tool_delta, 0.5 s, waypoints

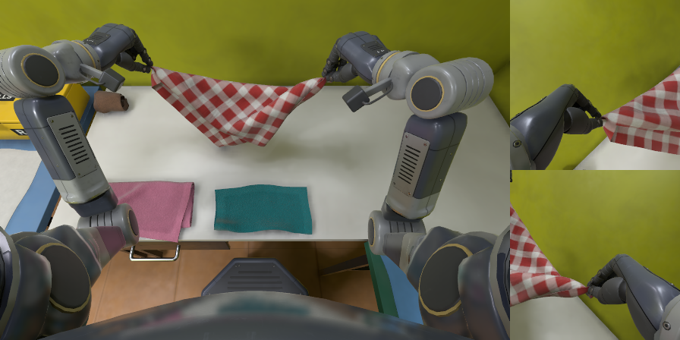R 160 342 412, -17 88 45, -33 -48 81, 0, tips 16 44 124, 21 52 126, 5 48 125, -12 47 121, -28 49 110. L -247 354 459, 15 88 45, -28 48 -83, 0, tips 14 -39 126, 18 -53 126, 6 -45 62, -10 -43 56, -22 -42 51. Base. Head 0 62. Camera 1439, 0 88 47, 100 0 0

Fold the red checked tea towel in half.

R488498468498499502500t502526488i498482493m500495497r500500500l500500500 L518526442502503505500t502485495i501514495m500500500r500500500l501500500 E500500
